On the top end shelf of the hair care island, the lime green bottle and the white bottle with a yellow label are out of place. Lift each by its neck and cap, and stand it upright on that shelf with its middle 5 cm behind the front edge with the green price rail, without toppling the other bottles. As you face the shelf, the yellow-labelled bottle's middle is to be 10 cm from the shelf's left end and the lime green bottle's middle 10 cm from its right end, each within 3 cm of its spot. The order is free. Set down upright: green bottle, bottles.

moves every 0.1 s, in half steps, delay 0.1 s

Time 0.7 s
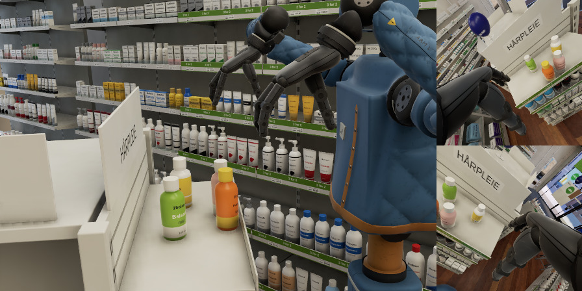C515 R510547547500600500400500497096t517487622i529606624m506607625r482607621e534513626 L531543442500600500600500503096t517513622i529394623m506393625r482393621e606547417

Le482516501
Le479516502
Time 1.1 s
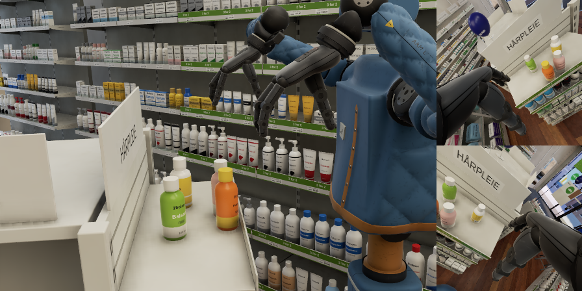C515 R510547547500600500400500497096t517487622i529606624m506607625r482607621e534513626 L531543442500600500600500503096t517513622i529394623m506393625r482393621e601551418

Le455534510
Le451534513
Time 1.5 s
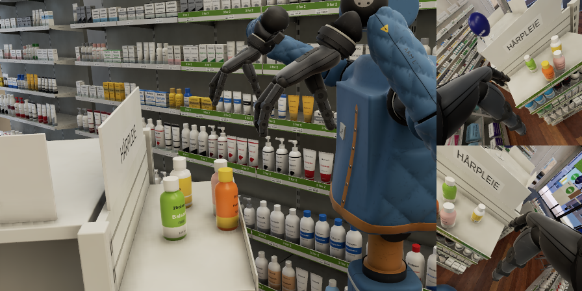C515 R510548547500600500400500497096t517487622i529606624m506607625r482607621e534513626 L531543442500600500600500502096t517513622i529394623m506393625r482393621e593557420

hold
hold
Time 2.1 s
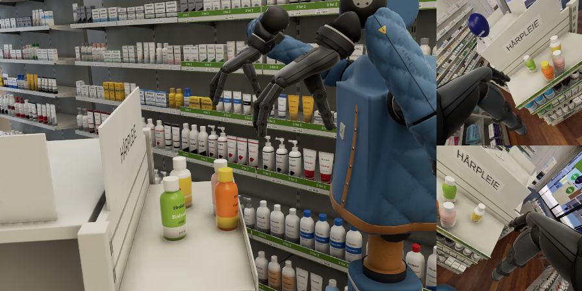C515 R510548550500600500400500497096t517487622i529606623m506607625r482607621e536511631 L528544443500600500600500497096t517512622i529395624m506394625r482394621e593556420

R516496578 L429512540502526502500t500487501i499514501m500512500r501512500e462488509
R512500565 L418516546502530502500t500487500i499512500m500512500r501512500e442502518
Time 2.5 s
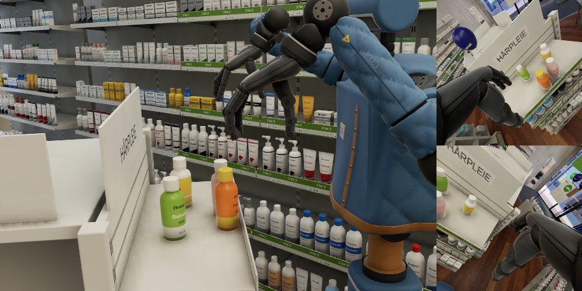C515 R513547564500600500400500497096t517487622i529606623m506607625r482607621e538511643 L512547451499600501597501476069t517496624i527412625m506410625r484410621e581556424

L417520543502532502500t500487500i500506500m500504500r501506500
L416520545502532502500t500496500i500504500m500504500
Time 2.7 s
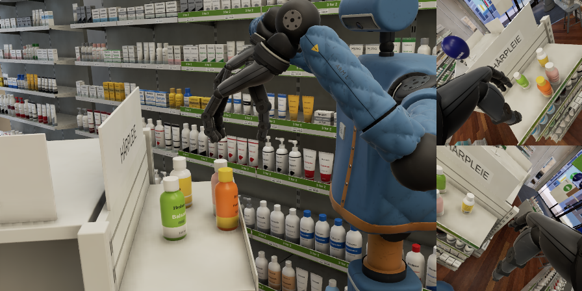C515 R513548565500600500400500497096t517487622i529606623m506607625r482607621e538512644 L502550456499600501594502465064t517493624i527414625m506412625r484415621e572558428

L416522545499530504500t500493500m500504500
L418526546499530504500t501482497i499510499m500508499
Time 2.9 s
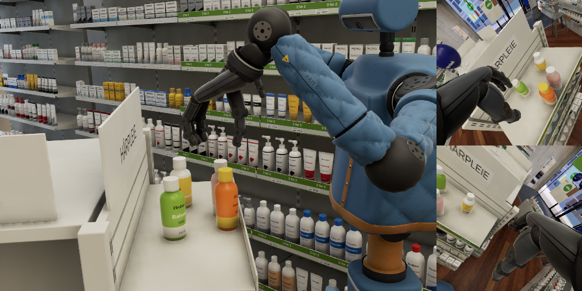C515 R513547565500600500400500497096t517487622i529606623m506607625r482607621e538511644 L492553461498600502588502453054t517487624i527418625m506416625r484417621e564558434

L421530544501528504500t500499500i500502500m500501500
L430536538501526504500t500506500i500498500m500501500
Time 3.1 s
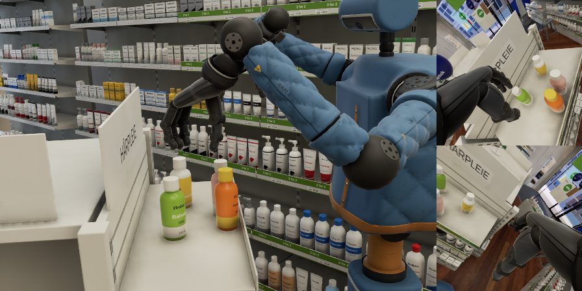C515 R513547565500600500400500497096t517487622i529606623m506607625r482607621e538511644 L483556465498600502582503443041t517478623i526423625m506419624r484418621e557559440

L445540530500522502500
L470534519500516502500
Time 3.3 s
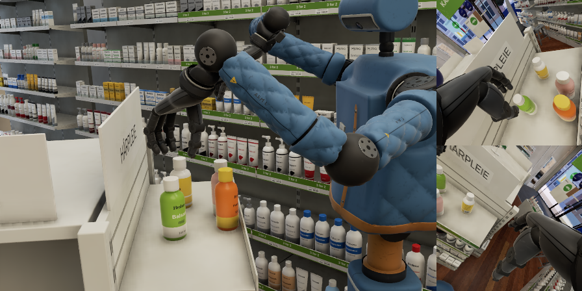C515 R513548565500600500400500497096t517487622i529606623m506607625r482607621e538511644 L475561469497600503576504436049t517485623i527420625m506418624r484418621e552559444

L488524510500508502500
R504496503
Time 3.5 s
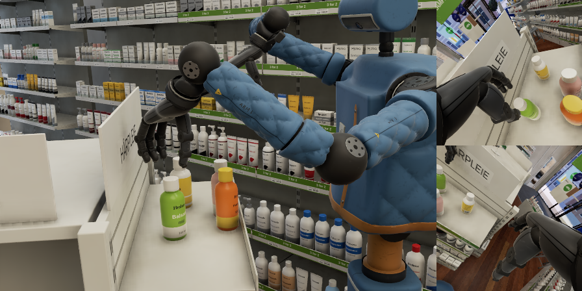C515 R513548565500600500400500497096t517487622i529606623m506607625r482607621e538511644 L472564471497600503573504432053t517488623i527419625m506418624r484418621e551560445

L504500503
hold
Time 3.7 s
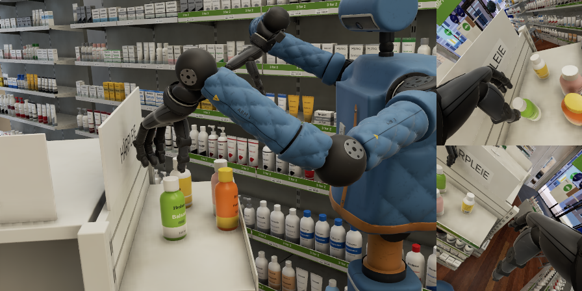C515 R513547565500600500400500497096t517487622i529606623m506607625r482607621e538511644 L472565471497600503573504431053t517488623i527418625m506418624r484418621e551561445

hold
hold
hold
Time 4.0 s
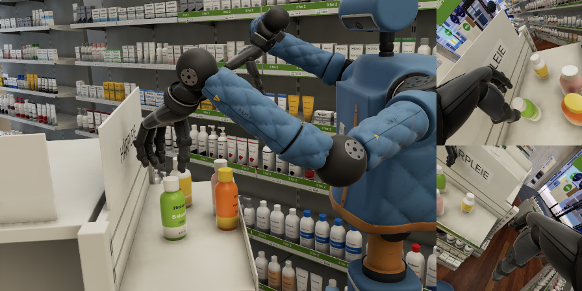C515 R513547565500600500400500497096t517487622i529606623m506607625r482607621e538511644 L472565471497600503573504432053t517488623i527418625m506418624r484418621e552561445

R504498503 L504496503
R505496505 L506494503
hold
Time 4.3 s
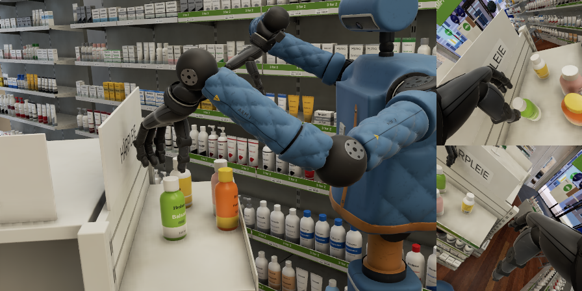C515 R513547565500600500400500497096t517487622i529606623m506607625r482607621e538511644 L472565471497600503573504432053t517488623i527418625m506418624r484418621e552561445

hold
L504496503
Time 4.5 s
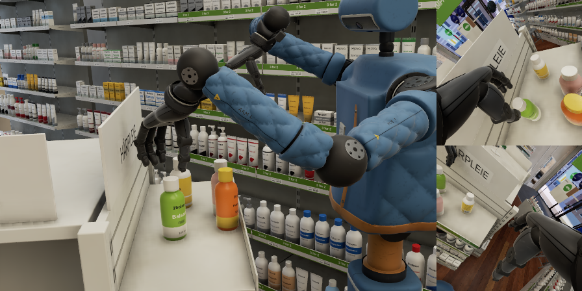C515 R513547565500600500400500497096t517487622i529606623m506607625r482607621e538511644 L472565471497600503573504432053t517488623i527418625m506418624r484418621e552561445

hold
L504500503t500498500i500501500r500502500
L502514502500502500500t500494500i500503500m500501500
L502530500t500496500m500503500r500503500
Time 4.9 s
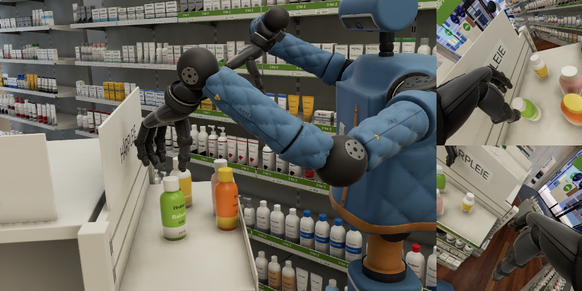C515 R513547565500600500400500497096t517487622i529606623m506607625r482607621e538511644 L472567471497600503572504431051t517486623i527419625m506418624r484419621e552561445

L502542500t500494500i500503500m500502500r500503500
L504542503t500501500i500501500
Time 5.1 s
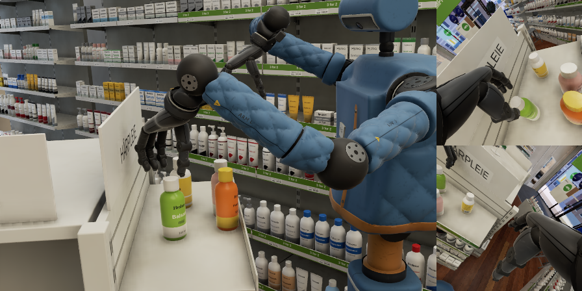C515 R513547565500600500400500497096t517487622i529606623m506607625r482607621e538511644 L472570471497600503572504431047t517484623i526421625m506420624r484420621e553564445

L504530503t500498500i500504500m500505500r500505500
L502514502t500493499i500505499m500503499
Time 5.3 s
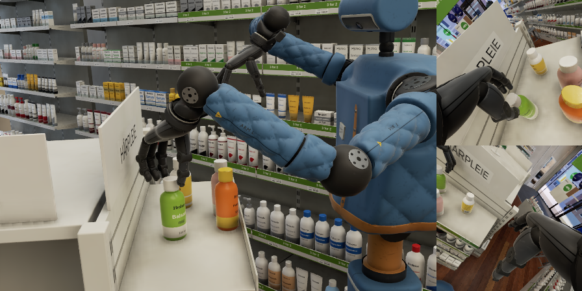C515 R513547565500600500400500497096t517487622i529606623m506607625r482607621e538511644 L472575471497600503572504431045t517483623i526422625m506421624r485422621e554566444

L502504502t500501500i500501500m500501500r500501500
Lt500499500i500501500m500501500r500501500
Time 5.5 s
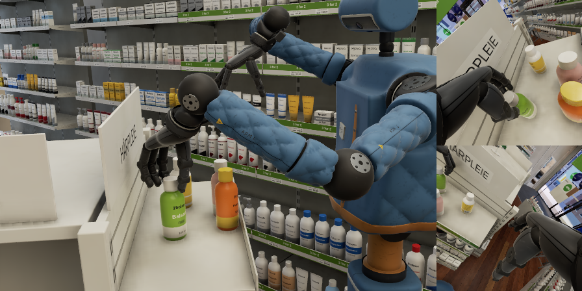C515 R513547565500600500400500497096t517487622i529606623m506607625r482607621e538511644 L472576471497600503572504431038t517479623i526425624m506424624r485425621e554567444

Lt500491499i500506500m500504500
R504498503 Lt500500501i500501500m500502500
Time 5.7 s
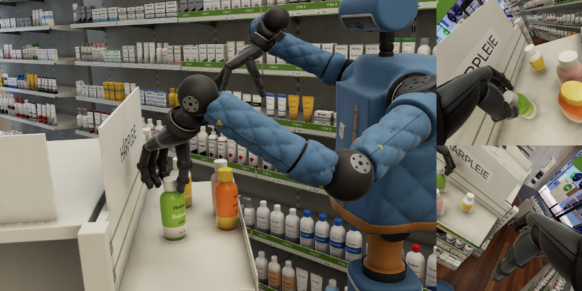C515 R513547565500600500400500497096t517487622i529606623m506607625r482607621e538511644 L472577471497600503572504431040t517481623i526425625m506424624r485425621e554567444

Lt500496500i500503500m500501500r501506500
Lt500500501i500502500m500502500r500504500
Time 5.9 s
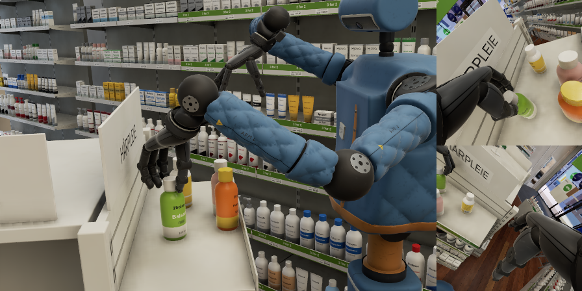C515 R513547565500600500400500497096t517487622i529606623m506607625r482607621e538511644 L472577471497600503572504431034t517477623i526428624m506426624r485426621e554567444

Lt500496500i500504500m500504500r500505500
Lt500496500i500504500m500504500r500505500
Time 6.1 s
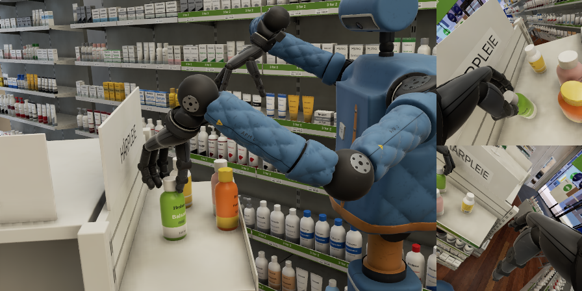C515 R513547565500600500400500497096t517487622i529606623m506607625r482607621e538511644 L472577471497600503572504431031t517476624i526429624m506427624r485429621e554567444

Lt500495500i500504500m500504500r500505500
Li500504500m500504500r500505500
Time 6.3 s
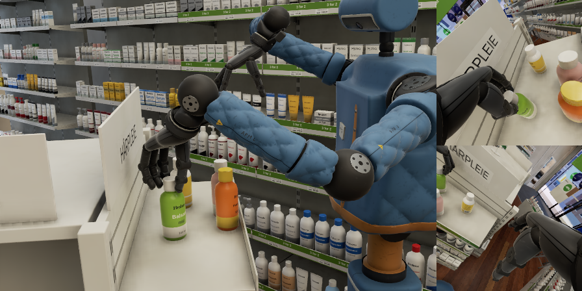C515 R513547565500600500400500497096t517487622i529606623m506607625r482607621e538511644 L472577471497600503572504431027t517474624i525432625m506430624r486432621e554567444

Lt500501500i500502500m500504500r500505500
Li500499500m500504501r500505500
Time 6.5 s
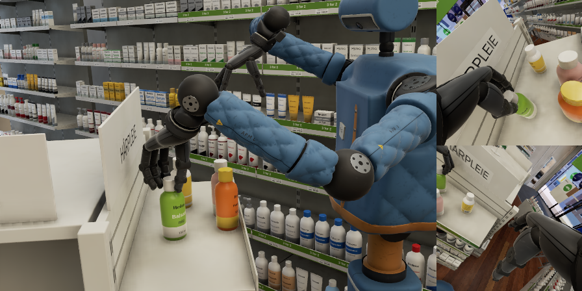C515 R513547565500600500400500497096t517487622i529606623m506607625r482607621e538511644 L472576471497600503572504431024t517473624i525433625m506432624r486435621e554567444

Li500499500m500504501r501506500
Lm500505500r500506500
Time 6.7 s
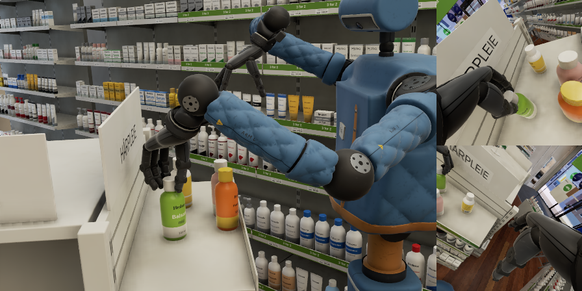C515 R513547565500600500400500497096t517487622i529606623m506607625r482607621e538511644 L472577471497600503572504431025t517474624i525432625m506434625r486439621e554567444

Lm500506500r501506500
Lt500494499i500503499m500502499r500499500
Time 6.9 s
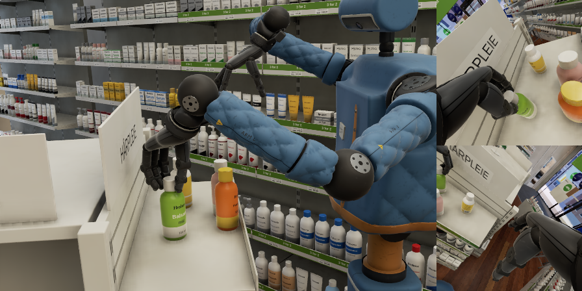C515 R513547565500600500400500497096t517487622i529606623m506607625r482607621e538511644 L472577471497600503572504431024t517475624i525432625m506437625r486442621e554567444

Lt500490498i500504499
Li500504499
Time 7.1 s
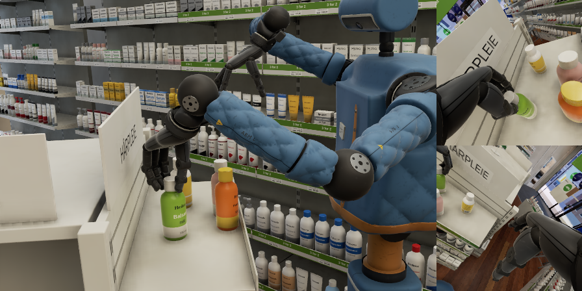C515 R513547565500600500400500497096t517487622i529606623m506607625r482607621e538511644 L472577471497600503572504431022t517474624i525433624m506437625r487443621e554567444

L504494503i500504499m500502498
L504484503t501491498i500505499m500504498
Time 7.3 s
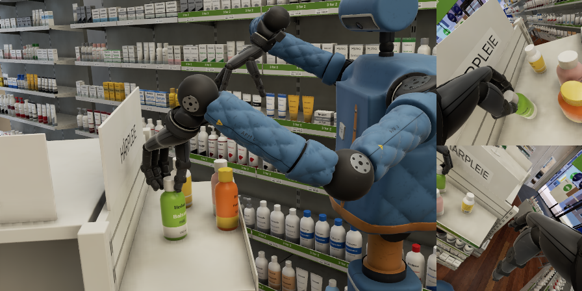C515 R513547565500600500400500497096t517487622i529606623m506607625r482607621e538511644 L472577471497600503572504431021t516472623i525433624m506436625r486441621e554567444

L504470503t502490498i500506499
L504454503
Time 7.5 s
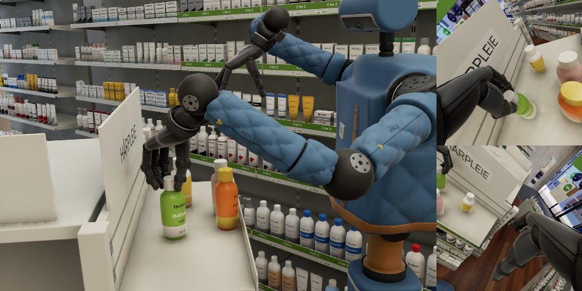C515 R513547565500600500400500497096t517487622i529606623m506607625r482607621e538511644 L472575471497600503572504431021t516472623i525434624m506436624r486441621e554565444

L504448503t501489498m500505499
L503456505t501488497i499508498
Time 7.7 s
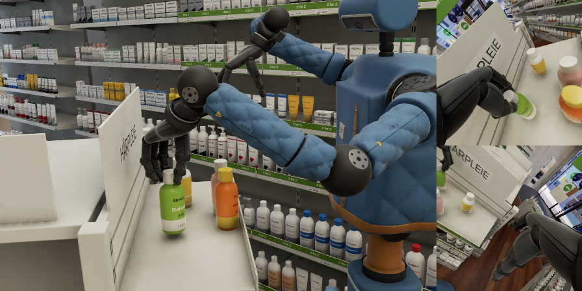C515 R513547565500600500400500497096t517487622i529606623m506607625r482607621e538511644 L472568471497600503572504431021t517472624i525434625m506436625r486441621e552562445

L504474503t501486496
L502486502t502485496i499509498m500506498
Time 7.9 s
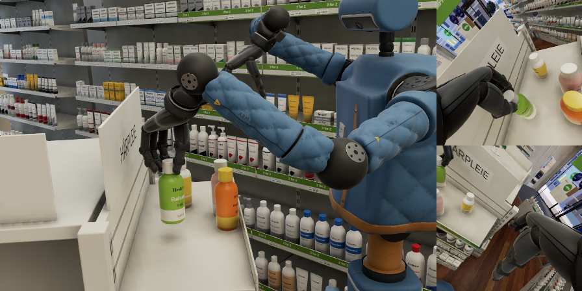C515 R513547565500600500400500497096t517487622i529606623m506607625r482607621e538511644 L472566471497600503572504431020t517471624i525434625m506436625r486441621e552561445

hold
hold
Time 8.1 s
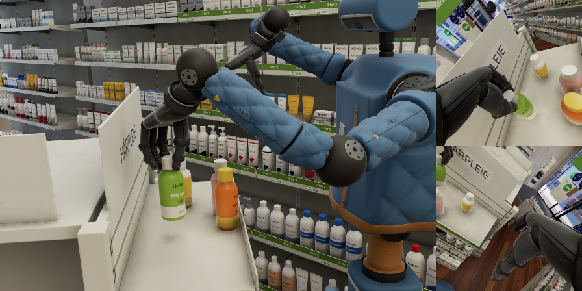C515 R513547565500600500400500497096t517487622i529606623m506607625r482607621e538511644 L472565471497600503572504431020t517471624i525434625m506436625r486441621e551560446

L504482503
L505462505
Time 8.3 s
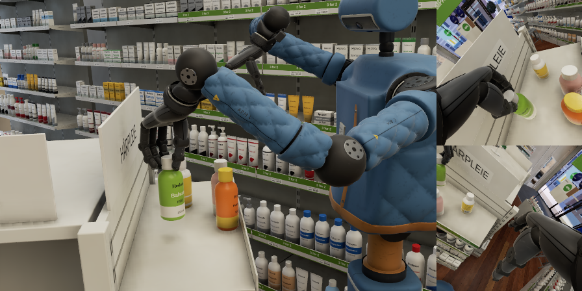C515 R513547565500600500400500497096t517487622i529606623m506607625r482607621e538511644 L472565471497600503572504431020t517471624i525434625m506436625r486441621e551560446

L507434516500500502500
L511416527
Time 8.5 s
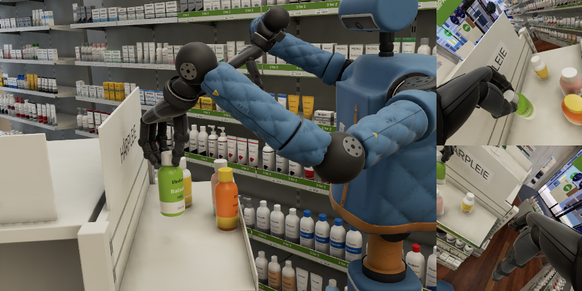C515 R513547565500600500400500497096t517487622i529606623m506607625r482607621e538511644 L472560471497600503572504431020t517471624i525434625m506436625r486441621e549556447

L520414544
L527422564
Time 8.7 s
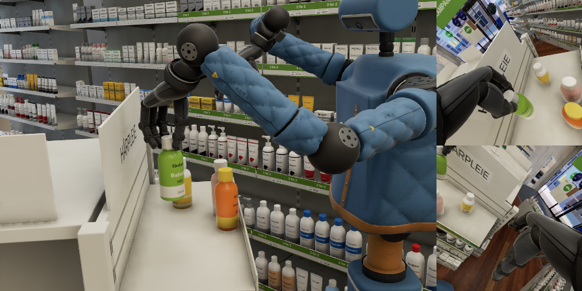C515 R513547565500600500400500497096t517487622i529606623m506607625r482607621e538511644 L473550474496600503572505431020t517471624i525434625m506436625r486441621e547552449

L530440581
L534460590
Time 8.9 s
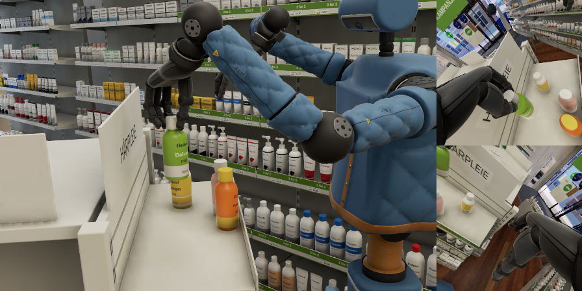C515 R513547565500600500400500497096t517487622i529606623m506607625r482607621e538511644 L476543482496600503572505431020t517471624i525434625m506436625r486441621e545549452

L535478594
L536488598e489494516
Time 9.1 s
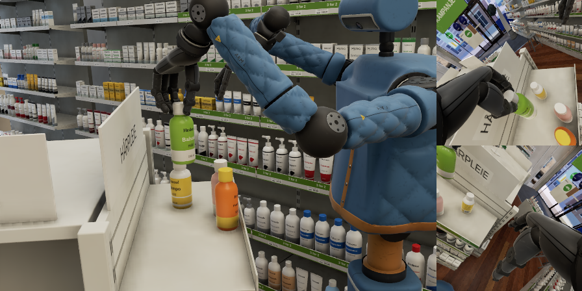C515 R513547565500600500400500497096t517487622i529606623m506607625r482607621e538511644 L480540492496600503572505431020t517471624i525434625m506436625r486441621e543549454

L536498598e494492509
L537506594
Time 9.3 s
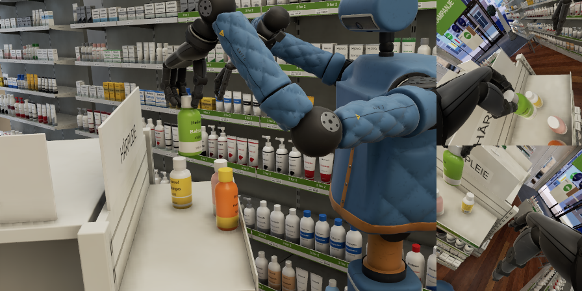C515 R513547565500600500400500497096t517487622i529606623m506607625r482607621e538511644 L483539503496600502572504431020t517471624i525434625m506436625r486441621e543548455

L535520594
L532538587
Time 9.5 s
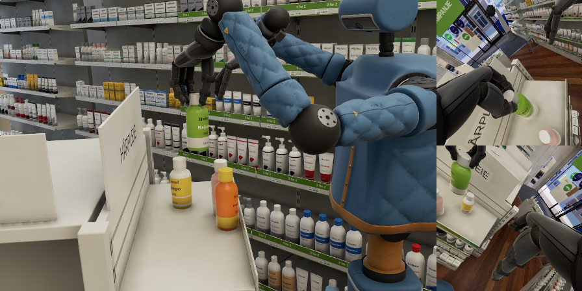C515 R513547565500600500400500497096t517487622i529606623m506607625r482607621e538511644 L487541514496600502572505431020t517471624i525434625m506436625r486441621e541550458

L527558574
L523572559
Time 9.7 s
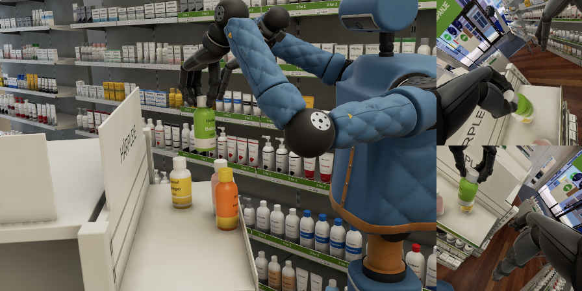C515 R513547565500600500400500497096t517487622i529606623m506607625r482607621e538511644 L490546523496600503572505431020t517471624i525434625m506436625r486441621e540554460

L517580542
L511582527
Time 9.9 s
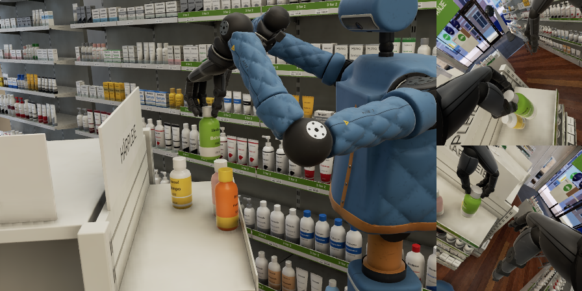C515 R513547565500600500400500497096t517487622i529606623m506607625r482607621e538511644 L492555529496600503572505431020t517471624i525434625m506436625r486441621e541560461

L508576514
L505564507
